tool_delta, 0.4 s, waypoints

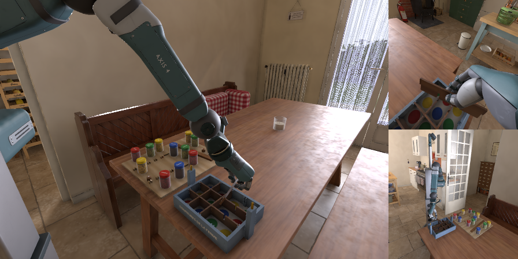R 120 383 495, -1 88 47, 80 29 -53, 0, tips 15 39 124, 24 54 126, 6 54 125. Base. Camera 1303, -1 39 92, 100 2 0

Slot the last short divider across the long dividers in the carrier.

R500500500500500500499t500511496i498493497m500494497 B605492408
